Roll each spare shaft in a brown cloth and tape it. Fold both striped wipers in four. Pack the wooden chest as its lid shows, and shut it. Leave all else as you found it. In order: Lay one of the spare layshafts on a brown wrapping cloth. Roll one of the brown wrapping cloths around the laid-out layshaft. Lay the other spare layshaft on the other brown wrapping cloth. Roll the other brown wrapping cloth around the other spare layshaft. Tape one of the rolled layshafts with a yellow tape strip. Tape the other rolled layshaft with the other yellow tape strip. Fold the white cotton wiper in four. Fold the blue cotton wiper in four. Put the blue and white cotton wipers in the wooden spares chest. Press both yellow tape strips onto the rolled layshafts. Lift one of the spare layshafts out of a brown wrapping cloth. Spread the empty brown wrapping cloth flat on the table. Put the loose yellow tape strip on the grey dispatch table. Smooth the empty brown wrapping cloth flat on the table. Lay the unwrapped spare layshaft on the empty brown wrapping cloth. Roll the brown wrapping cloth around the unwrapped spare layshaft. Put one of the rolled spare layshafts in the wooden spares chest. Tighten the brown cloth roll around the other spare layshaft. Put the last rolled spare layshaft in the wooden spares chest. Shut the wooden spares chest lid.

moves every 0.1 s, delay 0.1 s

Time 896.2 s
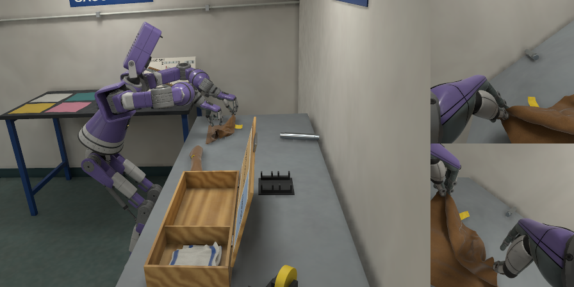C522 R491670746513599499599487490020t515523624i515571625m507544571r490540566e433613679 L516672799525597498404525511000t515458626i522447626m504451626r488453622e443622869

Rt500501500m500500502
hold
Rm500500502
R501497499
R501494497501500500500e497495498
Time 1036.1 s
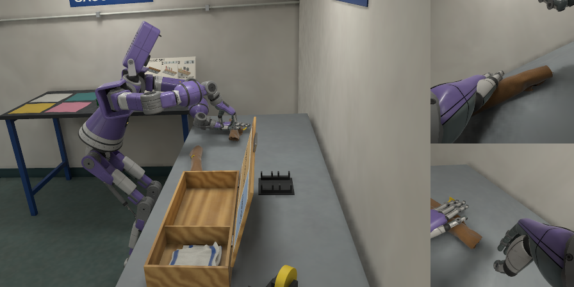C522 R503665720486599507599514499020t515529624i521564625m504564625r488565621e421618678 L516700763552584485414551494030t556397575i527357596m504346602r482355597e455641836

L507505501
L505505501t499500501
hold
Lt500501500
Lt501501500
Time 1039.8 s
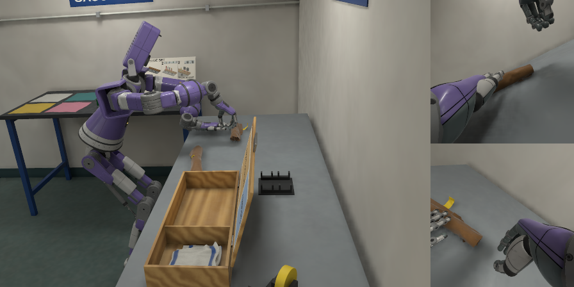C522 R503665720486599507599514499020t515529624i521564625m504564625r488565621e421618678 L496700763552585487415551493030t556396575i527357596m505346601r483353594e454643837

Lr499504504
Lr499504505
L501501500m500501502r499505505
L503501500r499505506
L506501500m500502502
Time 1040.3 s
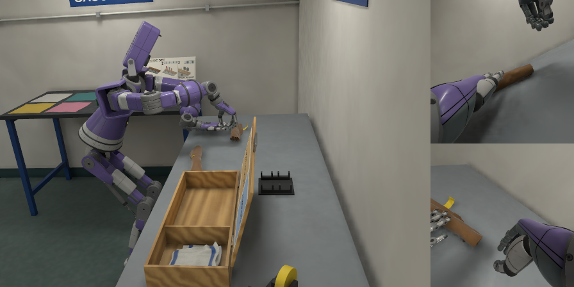C522 R503665720486599507599514499020t515529624i521564625m504564625r488565621e421618678 L496700763552584487415552493030t556396575i527357596m505346601r483353595e454643837

L509501500m500500499r499505506
L511501500r499506507
L512501500m500500499
L513501499r499506507e501496499
L513502499m500500501r499507507e501496498
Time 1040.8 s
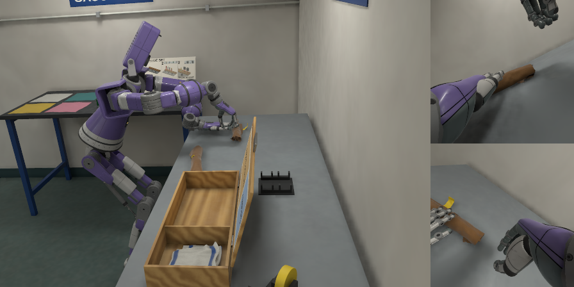C522 R503665720486599507599514499020t515529624i521564625m504564625r488565621e421618678 L500699763552584487415552493030t556396575i527357596m505346601r482354596e454642837

L513503499
L512504499
L512504499
L512504499
L513504499
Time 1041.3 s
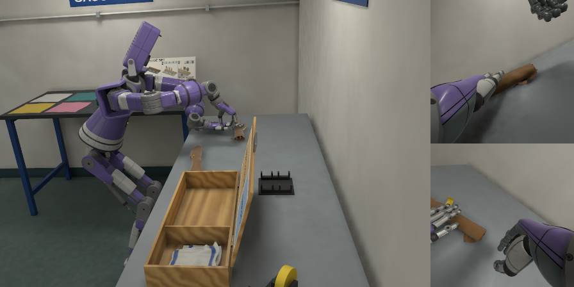C522 R503665720486599507599514499020t515529624i521564625m504564625r488565621e421618678 L507700763552584487415552493030t556396575i527357596m505346602r482356598e455641836

L513505499r500504505
L512505499e500500496
L512505499r500504505e500499496
L512504499
L512505499
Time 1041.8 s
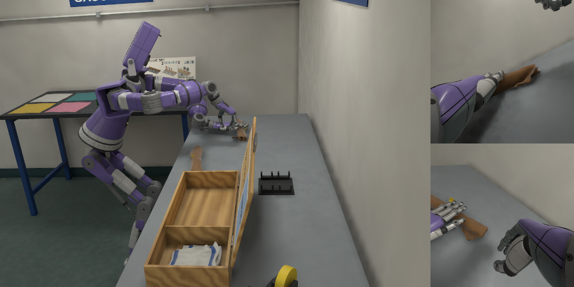C522 R503665720486599507599514499020t515529624i521564625m504564625r488565621e421618678 L514700763552584488415552493030t556396575i527357596m505346602r482355597e455641835

L512505498
L511505499
L508504499
L506505499
Lr500504504
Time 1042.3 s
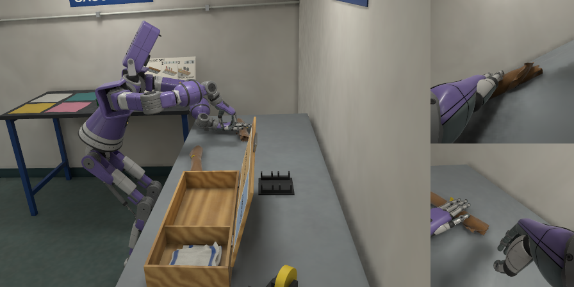C522 R503665720486599507599514499020t515529624i521564625m504564625r488565621e421618678 L519701763552584488415552493029t556396574i527357596m505346602r482356598e455642833

hold
Lt499500500
Lr500502503
hold
L500504500r500502503
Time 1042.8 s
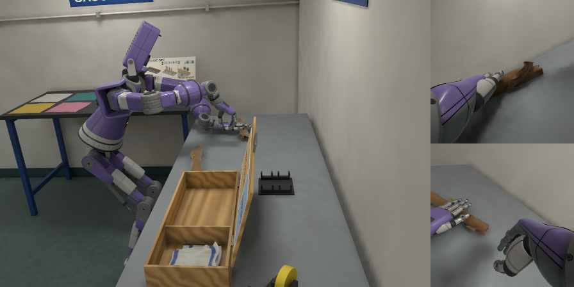C522 R503665720486599507599514499020t515529624i521564625m504564625r488565621e421618678 L520701763552584487415552493029t555396574i527357596m505346602r482356598e455642833

Lr501504504
Lr500503503
Lr500504504
Lt501500501r500503503
hold
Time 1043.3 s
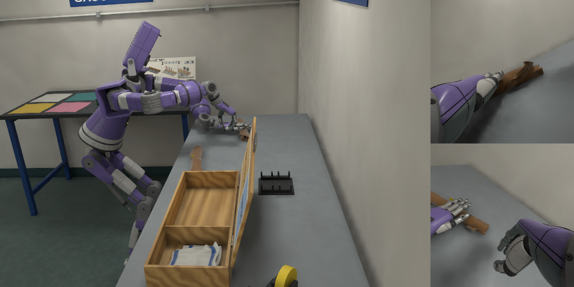C522 R503665720486599507599514499020t515529624i521564625m504564625r488565621e421618678 L520701763552584487415552493029t555396574i527357596m505346602r483356598e455642833

L501504500
L503504500r500501502
L506504499
L508504499
L510505499
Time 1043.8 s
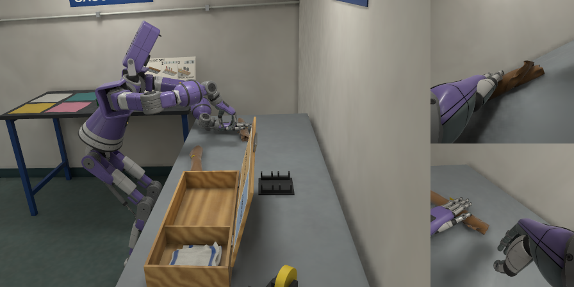C522 R503665720486599507599514499020t515529624i521564625m504564625r488565621e421618678 L522701763552584487415552493029t556396574i527357596m505346602r483355597e455642833

L512505499e500500495
L514505499e500499493
L514504499t499501502r499503503
L514504499
L514504499r499501501
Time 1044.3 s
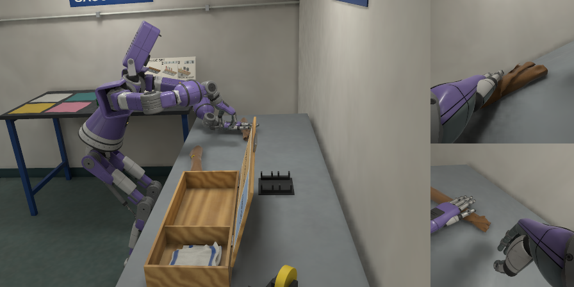C522 R503665720486599507599514499020t515529624i521564625m504564625r488565621e421618678 L528700763552584487415552493029t555395573i527357596m505346602r482357600e455641831

L514504499r500499499
L514504499r500498498
L513504499t500502503r501498498
L511504500
L509504500r500499499
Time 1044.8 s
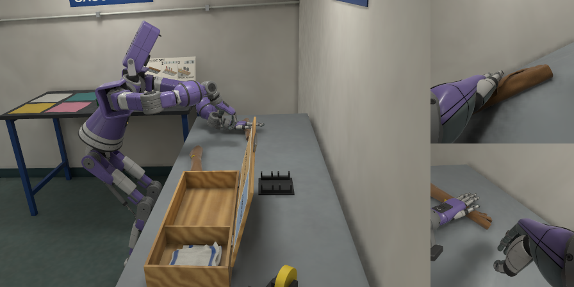C522 R503665720486599507599514499020t515529624i521564625m504564625r488565621e421618678 L535700763552584486414551493029t555396574i527357596m505346602r482356598e454642828

L507504500
L505505499
Lt501501502
hold
hold
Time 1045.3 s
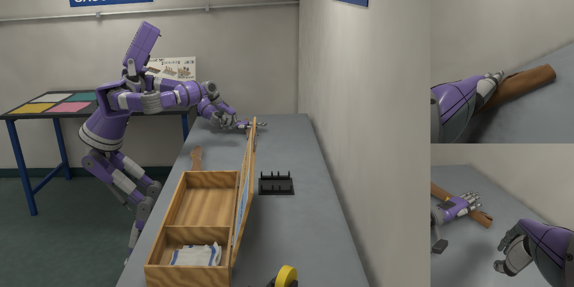C522 R503665720486599507599514499020t515529624i521564625m504564625r488565621e421618678 L538700763552585486414551493030t557397575i527357596m505346602r482355598e454643826

hold
L500505501t500501501
hold
Lt499500501
Lt499500501
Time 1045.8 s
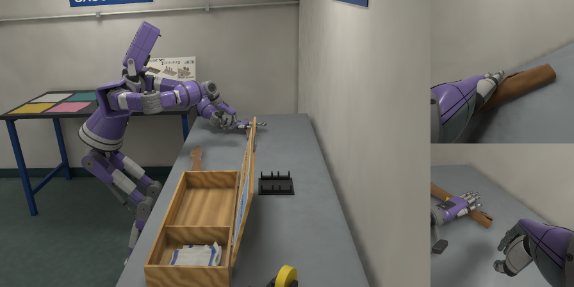C522 R503665720486599507599514499020t515529624i521564625m504564625r488565621e421618678 L538700763552585486414551492030t557397575i527357596m505346602r482355598e454643826

hold
Lt498500501
Lt498500501
Lt498500502
hold
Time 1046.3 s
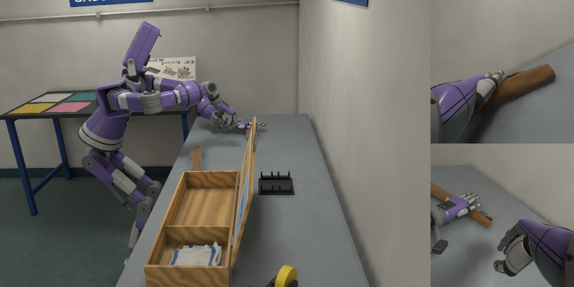C522 R503665720486599507599514499020t515529624i521564625m504564625r488565621e421618678 L538700763552585486414551493029t555396574i527357596m505346602r482355598e454643826

hold
hold
Lt500501501
hold
Lt499501502
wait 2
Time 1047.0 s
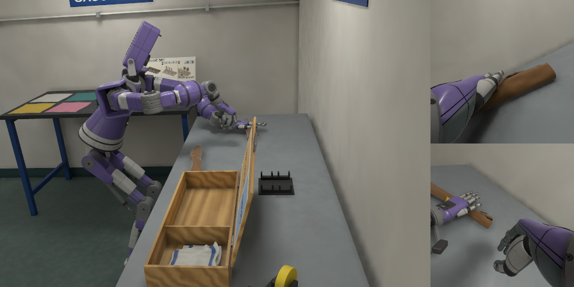C522 R503665720486599507599514499020t515529624i521564625m504564625r488565621e421618678 L538700763552585486414551493029t555396574i527357596m505346602r482355598e454643826

hold
L500505500t500501501
hold
hold
Lt501501501
hold
hold
Lt501501500
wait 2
Lt498500501
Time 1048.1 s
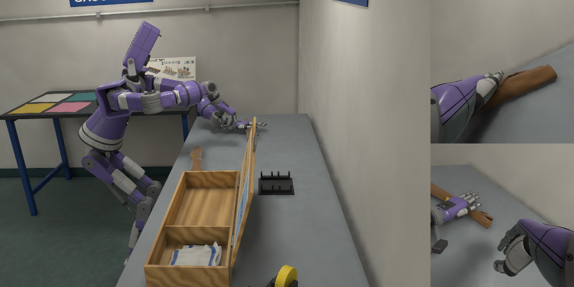C522 R503665720486599507599514499020t515529624i521564625m504564625r488565621e421618678 L538700763552585486414551492029t555396574i527357596m505346602r482355598e454643826

hold
Lt497499502
hold
Lt497500502
Lt497500502
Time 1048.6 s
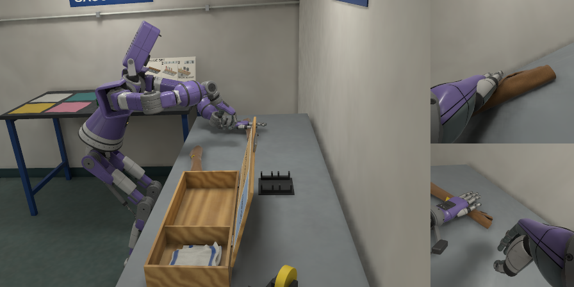C522 R503665720486599507599514499020t515529624i521564625m504564625r488565621e421618678 L538700762551585486414551493028t554395574i527357596m505346602r482355598e454643826

hold
hold
Lt498501501
hold
L500503501t499501501
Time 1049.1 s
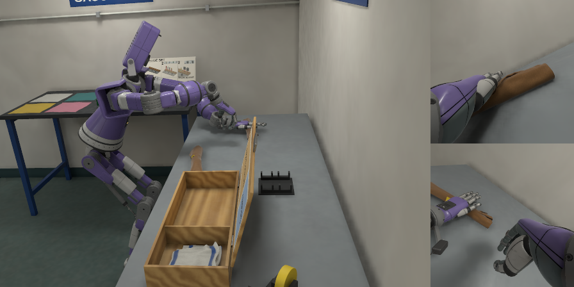C522 R503665720486599507599514499020t515529624i521564625m504564625r488565621e421618678 L538700763552585487414551493028t551395574i527357596m505346602r482355598e454643826

L500499500t499501502
L500493499t498500502e501492502
L500485499e503487502
L497478502501500501500t502499500e504483507
L493476507502501502500t505500499e504480515
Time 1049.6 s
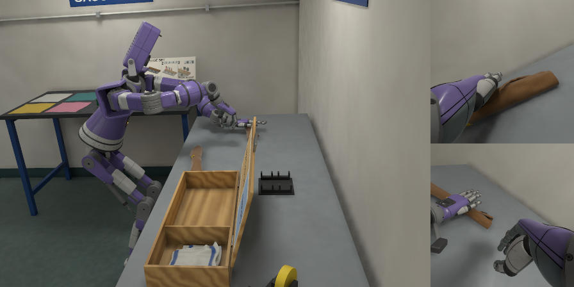C522 R503665720486599507599514499020t515529624i521564625m504564625r488565621e421618678 L538696763551585487414551493028t549395576i527357596m505346602r482355598e455640827

L491477511502502503500t506501499
L488479515503502504500t503500499
L487482517503502504500t498499499
L486484518502502504500t499500500
L487485519502502504500t501500500
